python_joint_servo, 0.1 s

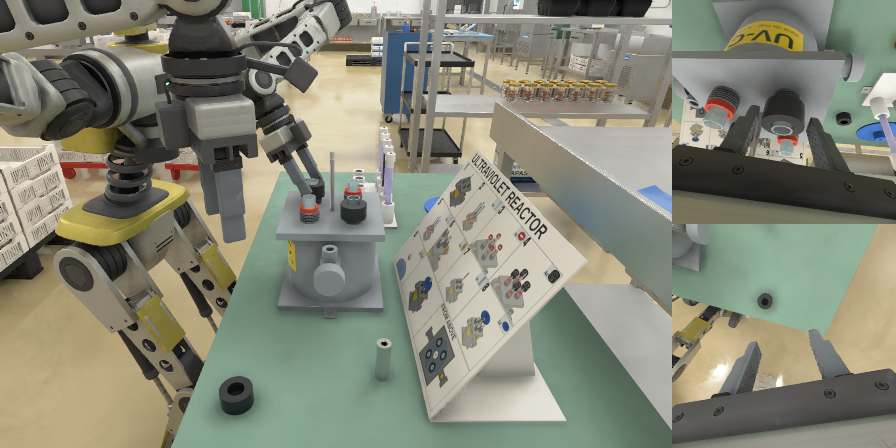R joints 135 65 -121 94 -71 100 -20, 420 -380 332, 0 0 -100, 71 -71 0, 58. L joints 114 16 -111 130 -109 77 118, 362 29 204, 50 0 -87, 0 100 0, 57. Torso joints 377. Base. Camera 641 -725 523, -26 85 -45, 96 29 1
right.servo_j([2.362, 1.132, -2.109, 1.637, -1.244, 1.745, -0.343])
right.gripper.move(0.058)
left.servo_j([1.991, 0.276, -1.934, 2.267, -1.904, 1.341, 2.053])
left.gripper.move(0.057)
torso.move(0.377)
base.move(0.000, 0.000, 0.000)

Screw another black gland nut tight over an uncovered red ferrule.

right.servo_j([2.361, 1.133, -2.109, 1.637, -1.244, 1.744, -0.343])
left.servo_j([1.959, 0.111, -1.895, 2.081, -1.703, 1.544, 2.451])
